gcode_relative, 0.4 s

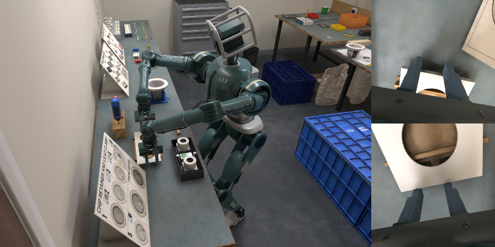R 451 -183 27, -2 -1 -100, 94 -34 -1, 35. L 549 87 26, 0 2 -100, 94 -34 -1, 34. Base. Camera 950 1038 971, -44 -70 -57, -85 53 0

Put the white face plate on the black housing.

T1 G91 G1 X-2.3 Y5.4 Z22.0
T2 G91 G1 X-2.9 Y2.4 Z22.6
